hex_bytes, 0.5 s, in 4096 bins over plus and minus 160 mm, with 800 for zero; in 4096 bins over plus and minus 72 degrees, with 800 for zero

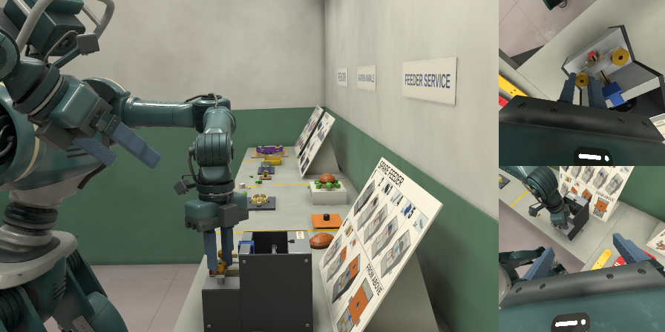R -172 102 658, 58 67 46, 68 -8 -73, 110. L -68 336 860, 0 100 0, 77 0 64, 23. Base. Camera 1263, -1 18 98, 100 4 0

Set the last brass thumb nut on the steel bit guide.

80080080080080080000080880E7B47FC7F8A05FEE800800800
